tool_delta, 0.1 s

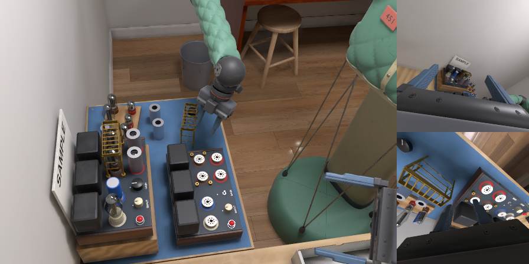R 63 911 752, -28 94 -21, 81 11 -58, 46. L 232 542 271, -96 12 26, 20 -41 89, 110. Base. Camera 1061, 3 78 62, 100 -4 0

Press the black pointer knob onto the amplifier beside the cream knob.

R544446487499513500500 L500501500500500500500 B500500500
